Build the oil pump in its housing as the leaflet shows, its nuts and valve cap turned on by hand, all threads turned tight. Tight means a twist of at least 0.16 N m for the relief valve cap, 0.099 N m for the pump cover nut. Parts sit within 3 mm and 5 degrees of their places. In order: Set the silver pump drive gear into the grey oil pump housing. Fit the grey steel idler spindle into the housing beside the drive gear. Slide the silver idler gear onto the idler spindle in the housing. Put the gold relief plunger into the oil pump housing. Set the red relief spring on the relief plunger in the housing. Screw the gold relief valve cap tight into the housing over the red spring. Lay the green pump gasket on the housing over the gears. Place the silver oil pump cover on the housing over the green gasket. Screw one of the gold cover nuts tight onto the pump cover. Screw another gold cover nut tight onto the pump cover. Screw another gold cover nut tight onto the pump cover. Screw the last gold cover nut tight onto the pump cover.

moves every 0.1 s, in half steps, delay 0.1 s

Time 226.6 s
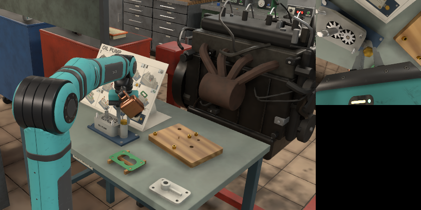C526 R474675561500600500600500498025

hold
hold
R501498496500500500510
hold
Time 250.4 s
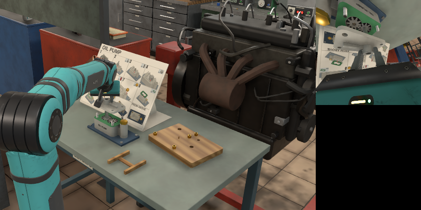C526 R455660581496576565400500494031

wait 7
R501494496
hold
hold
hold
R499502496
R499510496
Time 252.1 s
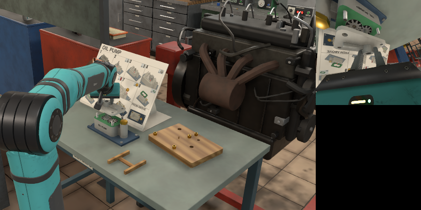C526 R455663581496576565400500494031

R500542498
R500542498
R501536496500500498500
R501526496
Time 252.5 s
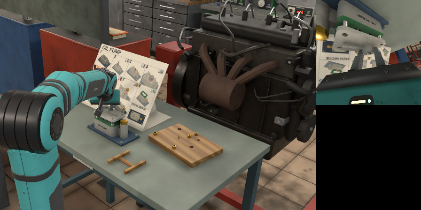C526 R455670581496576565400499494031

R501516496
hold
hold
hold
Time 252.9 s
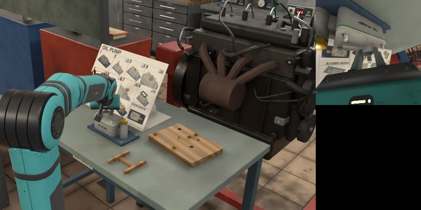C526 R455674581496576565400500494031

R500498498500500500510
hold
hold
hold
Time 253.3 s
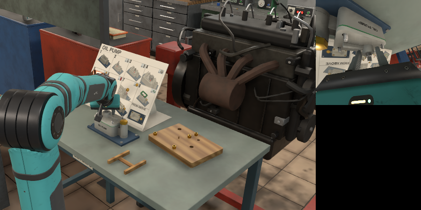C526 R455674581496576565400500494041

R498488498
R498476498
R503454496
R507434495498498500500
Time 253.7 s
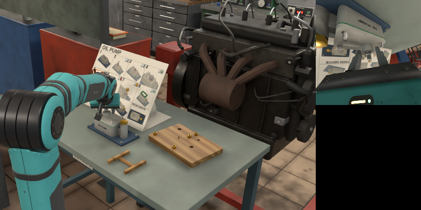C526 R455672581496576565400500494041

R526432486490492498500
R554448476478484499500
R584478464466476497488
R608504458457470493500
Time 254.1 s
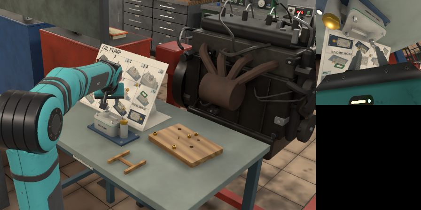C526 R460662579494581559401500489039

R619522451453468491500
R623532448451466489500
R626538446450466484500
R629542447448464480500
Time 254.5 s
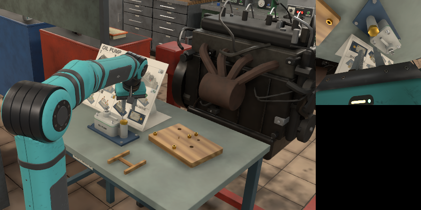C526 R480666571489593534405500470029

R625550448451466478500
R612562452457468479500
R587564463466476483500
R554558476479484489500
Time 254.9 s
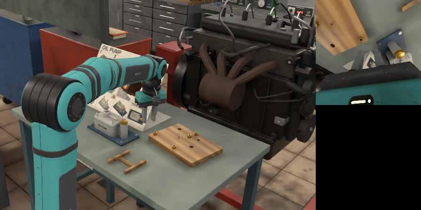C526 R500675563496600507412500452029

R526542486
R509522493496498497500
hold
hold
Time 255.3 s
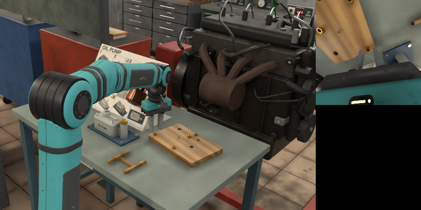C526 R505682561500600500415500448029

hold
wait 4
R500506498
R500514498
R498522498
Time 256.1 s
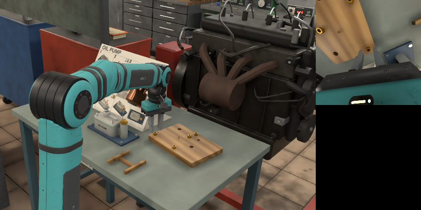C526 R505682561500600500415500448029

R498522498
R498514498
hold
hold
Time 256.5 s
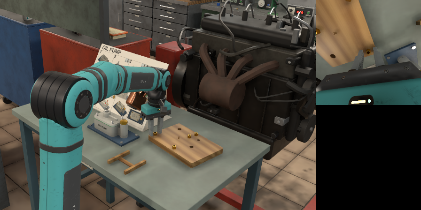C526 R505686561500600500415500448029

R500498498500500500471
hold
hold
hold
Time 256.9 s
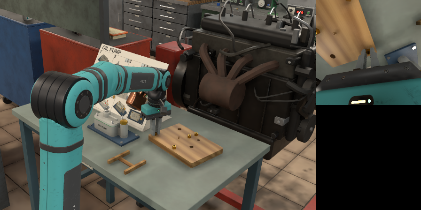C526 R505686561500600500415500448012

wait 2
R498482498
R498464498500498500500
R494444499500488500500
R486436502500474500500
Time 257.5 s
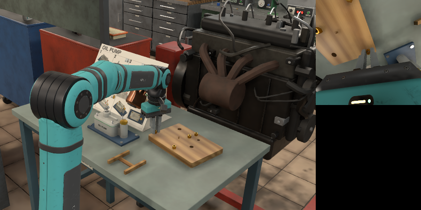C526 R505683561500600500415500447012

R468442509500440500500
R449454516500406500500
R434466520500380500500
R428474521500368500500
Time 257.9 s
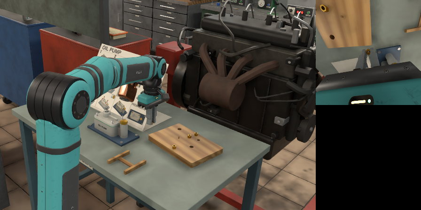C526 R499674563500600500441500419012

R426480523500364500500
R426482523500364500500
R428482523500364500500
R428482521500364500500
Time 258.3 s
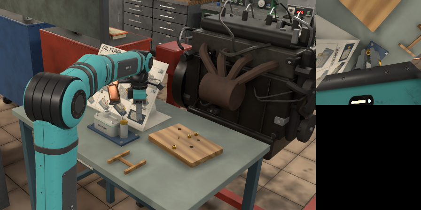C526 R487671568500600500516500401012

R428486521500366500500
R432492520500374500500
R445502516498400500500
R462510510500430500500
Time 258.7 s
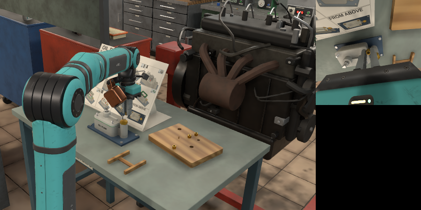C526 R475669572500600500581500441012

R481510505500462500500
hold
hold
hold
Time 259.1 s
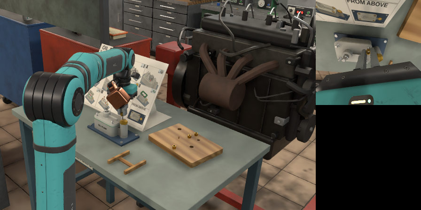C526 R471671573500600500592500461012

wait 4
R499502496500496500500
R499506496500494500500
R499510496500494500500
R500512498
R500514498
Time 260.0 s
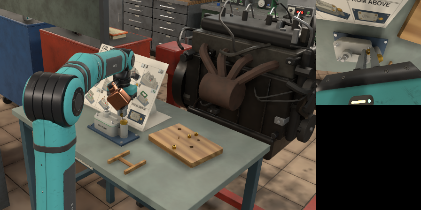C526 R471672573500600500593500463012

R500512498
R501508496
hold
hold
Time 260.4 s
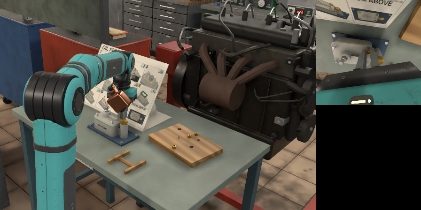C526 R471675573500600500593500464012

R501500496500544500500
R501500496500588500500
R501500496500624500500
R501500496500636500500
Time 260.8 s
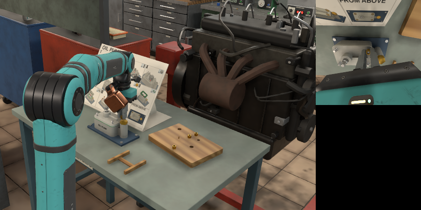C526 R471675573500600500584500446012

R501500496500638500500
R501500496502638500500
R501500496502638500500
R501500496502638500500
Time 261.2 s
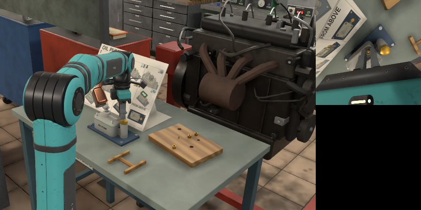C526 R471675573501600500520499402012

R501500496502638502500
R501500496502638502500
R501500496500640500500
R501500496500640500500
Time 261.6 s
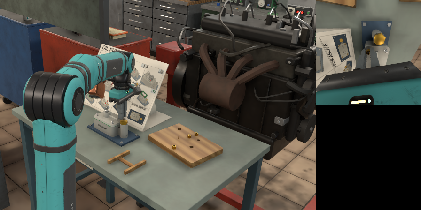C526 R471675573500600500443500418012

R501500496500638500500
R501500496500638500500
R501500496500638500500
R501500496500638500500
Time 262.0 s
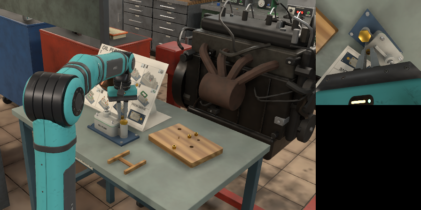C526 R471675572499600500401499484012

R500500498500638498500
R500500498500638498500
R500500498498638498500
R500500498500640500500
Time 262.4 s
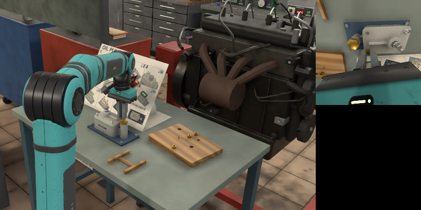C526 R471675573499600500420500561012

R500500498500640500500
R500500498500638500500
R500500498498638500500
R500500498498638500500
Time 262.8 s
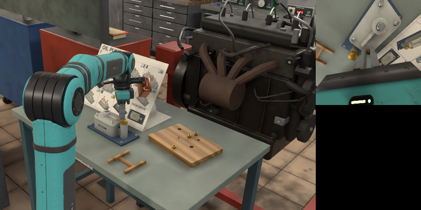C526 R471675573499600500490500599012

R500500498498638500500
R500500498500638500500
R501500496500638500500
R501500496500638500500
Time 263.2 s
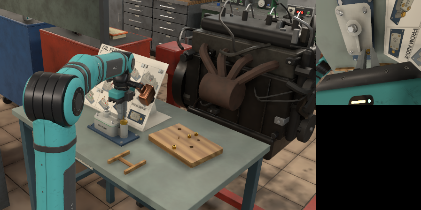C526 R471675573500600500565500576012

R501500496500638502500
R501500496500610502500
R501500496498568502500
hold
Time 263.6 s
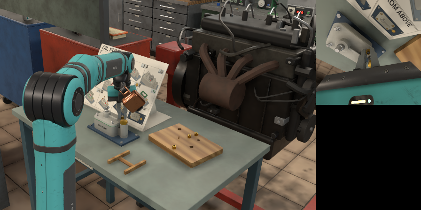C526 R471675573500600501600500509012

hold
R501500496500502500500
hold
hold
R501500496500500500510
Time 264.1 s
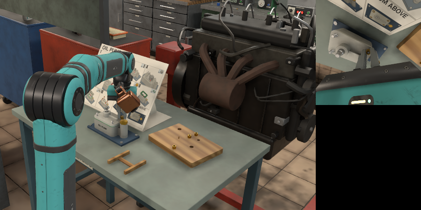C526 R471675573500600500600500497012

R501500496500500500505
R500498498500490500500
R500496498500450500500
R500496498500404500500
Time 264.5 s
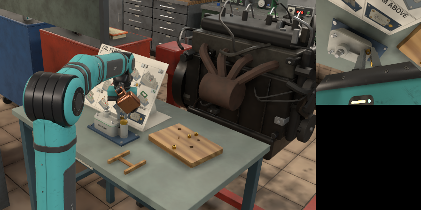C526 R471675573500600500600500498017

R500496498500372498500
R498496498500362498500
R498498498500360498500
R498498498500360500500
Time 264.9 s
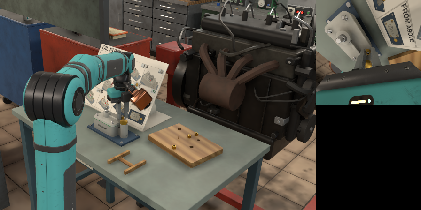C526 R471675573500600500582500557017

R501498496500360500500
R501496496502360500500
R501496496502360500500
R500496498502358500500
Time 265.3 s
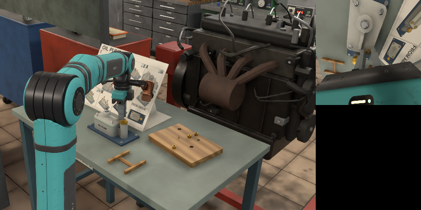C526 R471675573500600499513501599017

R500498498500358500500
R500498498500358500500
R501496496500360500500
R500496498502360500500
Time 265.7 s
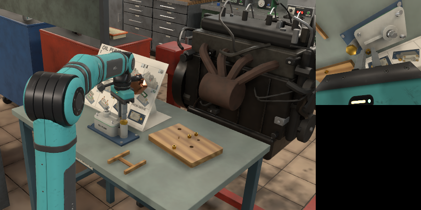C526 R471675573500600499435501576017

R500496498502360500500
R500498498502360500500
R501498496500360500500
R499496496500360500500
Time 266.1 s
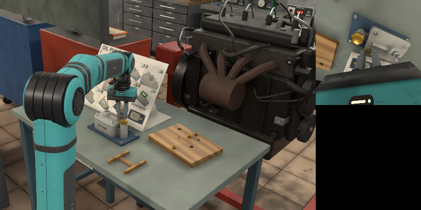C526 R471675573500600500400500504017

R498496498500360500500
R500496498500360500500
R500498498500358500500
R500498498500358500500
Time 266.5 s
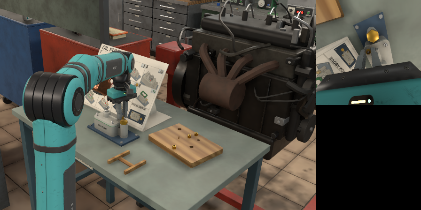C526 R471675573500600500429500429017

R500496498500358500500
R500496498500360500500
R500496498498366500500
R498498498498402500500
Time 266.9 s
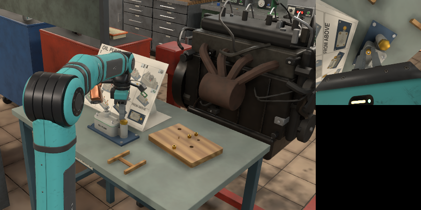C526 R471675573500600501505501400017

R498498498500446498483
hold
hold
hold
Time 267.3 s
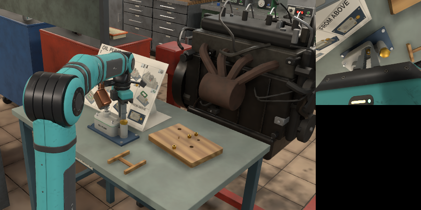C526 R471675573500600500547500412013

R500496498500506500500
R500496498500542500500
R500496498500586502500
R500496498500622502500
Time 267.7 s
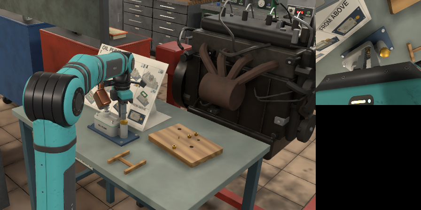C526 R471675573500600500542500409012

R500496498500636502500
R500496498502640500500
R500496498502642500500
R500496498502642500500
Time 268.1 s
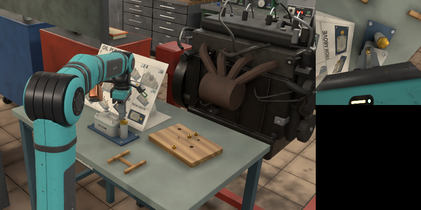C526 R471675573500600499469499405012

R500496498502642500500
R500496498502640500500
R500496498502640500500
R500496498500640500500
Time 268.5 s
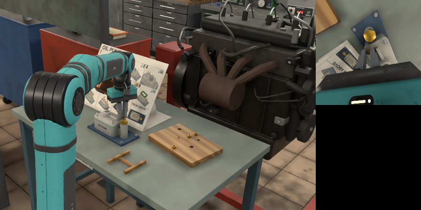C526 R471675573500600500409500459012

R500496498500640500500
R500496498500640498500
R500496498500642498500
R500496498500642498500
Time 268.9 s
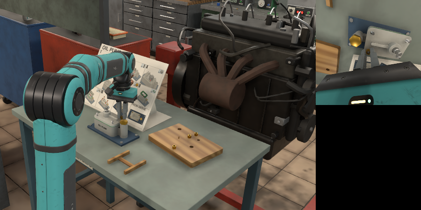C526 R471675573499600500408499540012

R500496498500642500500
R500496498500640500500
R500496498500640500500
R500496498500640498500
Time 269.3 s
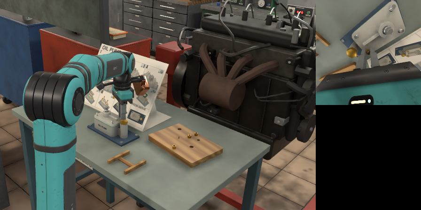C526 R471675573499600500468500595012

R500496498500640500500
R500496498500640500500
R500496498500642500500
R500496498500642500500
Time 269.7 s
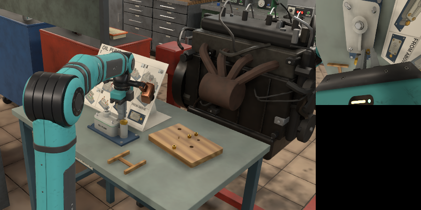C526 R471675573500600500548500588012

R500496498500642500500
R500496498500638502500
R500496498500608502500
R500496498500562502500
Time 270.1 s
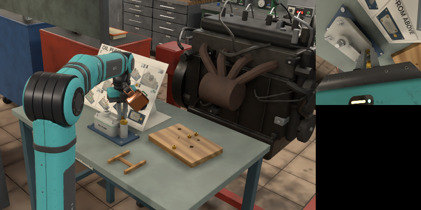C526 R471675573500600500597499523012

hold
hold
hold
R500496498500500500510
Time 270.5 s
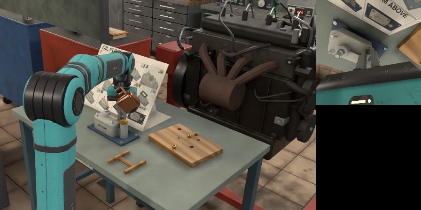C526 R471675573500600500600500496012

R500496498500500500505
hold
hold
hold
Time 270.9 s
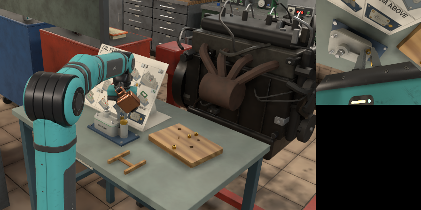C526 R471675573500600500600500496017

R501498496500468500500
R501498496500422500500
R501498496500382500500
R498498498502364498500
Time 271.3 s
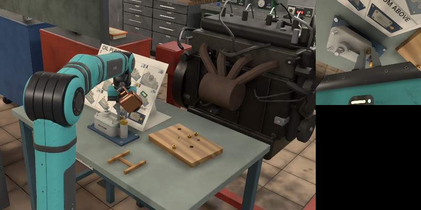C526 R471675573500600500599500512017

R498498498502360498500
R498498498502360498500
R500496498500360500500
R500496498500360500500
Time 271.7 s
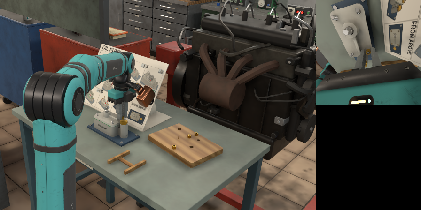C526 R471675573500600500560500580017

R500496498500360500500
R501498496502358498500
R501498496502358498500
R501498496502360500500
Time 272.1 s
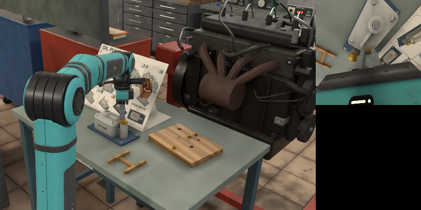C526 R471675573500600500481500598017

R500496498500360500500
R500496498500360500500
R500496498500360500500
R498498498500360500500
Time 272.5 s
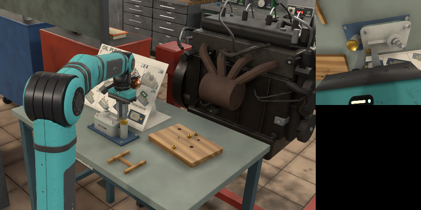C526 R471675573500600500415500552017

R500498498500360500500
R500498498500358500500
R501498496500358500500
R501498496500360500500
